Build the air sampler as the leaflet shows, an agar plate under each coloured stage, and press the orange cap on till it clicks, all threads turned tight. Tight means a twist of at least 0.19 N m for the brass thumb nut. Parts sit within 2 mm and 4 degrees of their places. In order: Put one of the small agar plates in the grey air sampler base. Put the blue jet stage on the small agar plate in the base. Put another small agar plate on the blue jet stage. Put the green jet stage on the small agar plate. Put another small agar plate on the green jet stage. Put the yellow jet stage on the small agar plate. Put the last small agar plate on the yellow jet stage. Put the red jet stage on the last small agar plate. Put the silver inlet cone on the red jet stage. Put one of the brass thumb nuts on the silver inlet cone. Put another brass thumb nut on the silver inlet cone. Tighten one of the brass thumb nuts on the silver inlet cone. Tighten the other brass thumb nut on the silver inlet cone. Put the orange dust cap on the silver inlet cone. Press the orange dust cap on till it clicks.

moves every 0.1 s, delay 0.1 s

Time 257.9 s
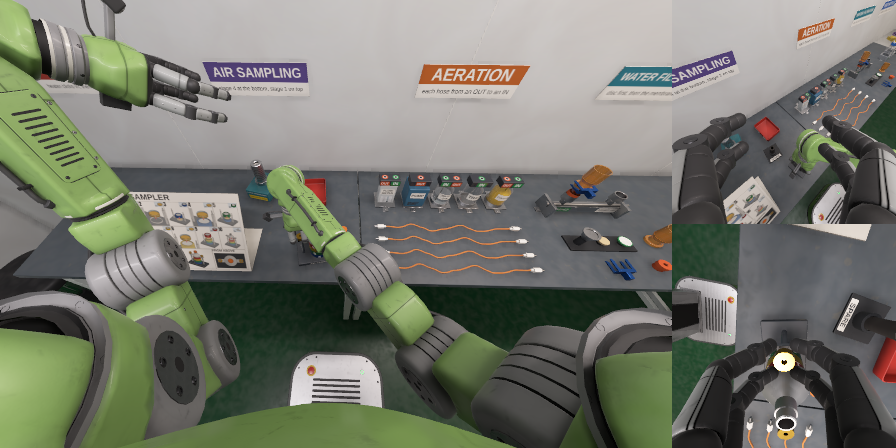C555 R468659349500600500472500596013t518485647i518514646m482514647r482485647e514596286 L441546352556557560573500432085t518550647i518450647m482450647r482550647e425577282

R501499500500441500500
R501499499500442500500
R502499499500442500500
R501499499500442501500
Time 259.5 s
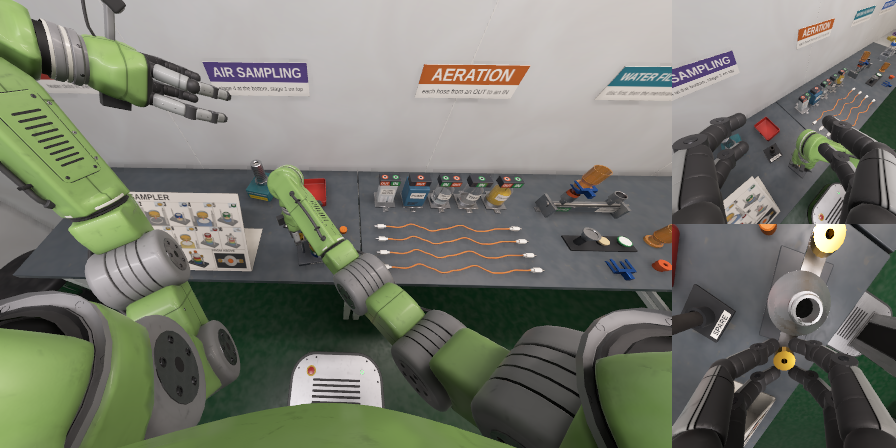C555 R468660349500600500556500417007t518489647i518512647m482511647r482489647e514608287 L441546352556557560573500432085t518550647i518450647m482450647r482550647e425577282

R502500498501492500500t500505500i500495500m500494500r500506500
R502500498501522500500t500505500i500495500m500495500r500505500
R503499499500545500500t500501499i500499499m500498499r500502499
R503499500500556500500t500512494i500484492m500483491r500517491
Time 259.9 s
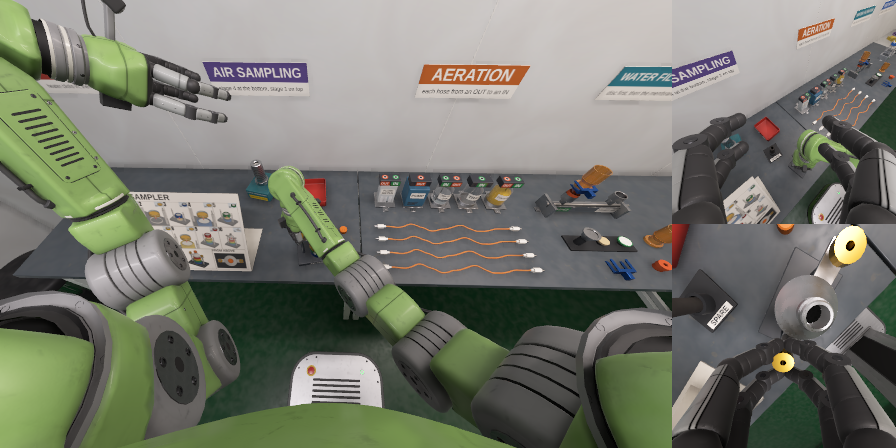C555 R469660349500600500554500416000t518493647i518507647m482507648r482494647e514609287 L441546351556557560573500432085t518550647i518450647m482450647r482550647e425577282

R502499499500559500500t500523487i500469480m500467479r500532479
R502499499500559500500t500531479i500458468m500457466r500542466
R503499499500559500500
R503499498500558500500t500529480i500460469m500460468r500539468
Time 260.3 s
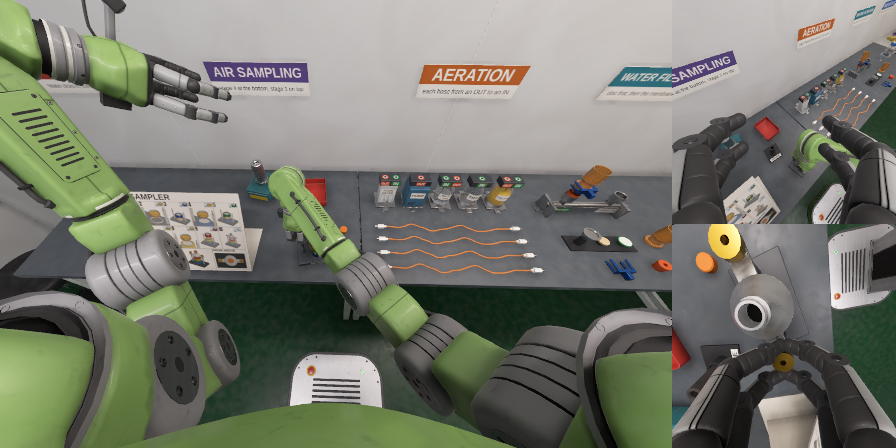C555 R469660349500600500471500404000t519496646i518505645m482504646r482497645e515606287 L441546352556557560573500432085t518550647i518450647m482450647r482550647e426577282

R502499498500558500500
R502499498500558500500
R502499498500559500500
R502499498500559500500
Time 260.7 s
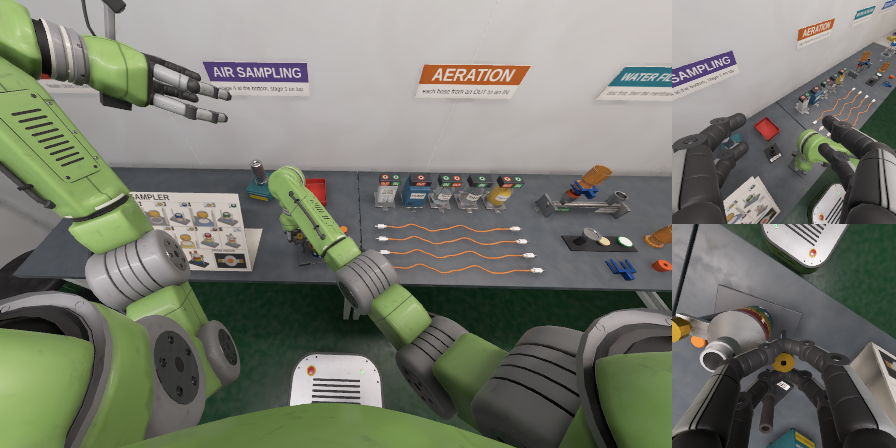C555 R469660349500600500408500460000t519496645i518505645m482505646r482497645e515602286 L441546351556557560573500432085t518550647i518450647m482450647r482550647e426577282

R501499497500558500500
R501499498500558500500m500458467r500540468
R500499498500559500500
R500499498500559500500
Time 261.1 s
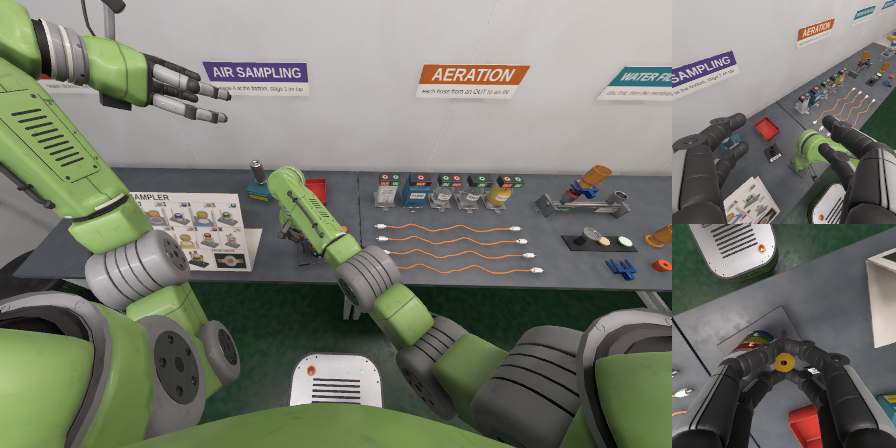C555 R468660349500600500410500544000t519496645i518505645m482505646r482497646e514598286 L441546351556557560573500432085t518550647i518450647m482450647r482550647e425577282

R500499498500558500500
R500499499500558500500
R500499499500558500500
R500499499500558501500
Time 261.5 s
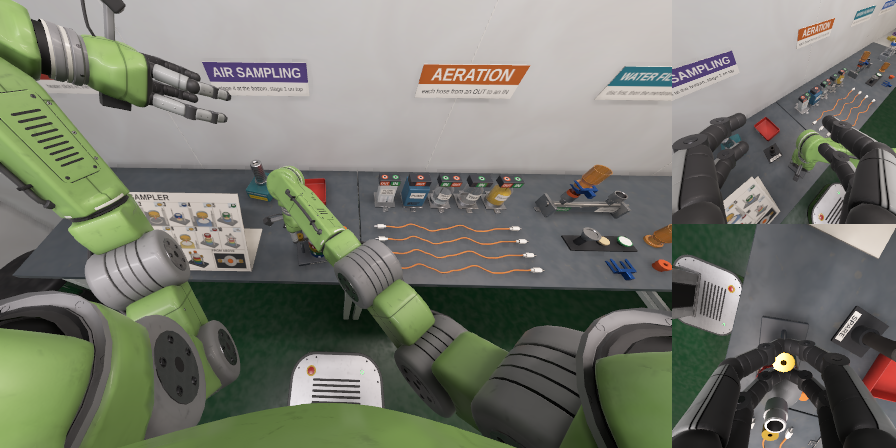C555 R468660349500600500475500597000t519496645i518505645m482505646r482496646e514593286 L441546351556557560573500432085t518550647i518450647m482450647r482550647e425577282

R500499499501558501500
R500499500501558500500
R500499500500558500500
R501499500500559500500
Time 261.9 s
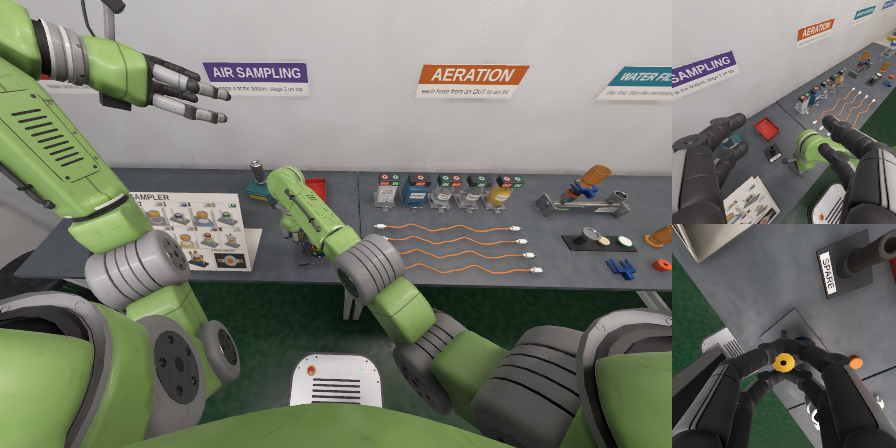C555 R468660349500600500557500582000t519496645i518505645m482505646r482496646e513589287 L440546352556557560573500432085t518550647i518450647m482450647r482550647e425577282

R501499500500559500500
R501499499500558500500
R501499498501554500500t500528481i500461470m500459468r500540469
R501499498501535500500t500520487i500470480m500468478r500530479
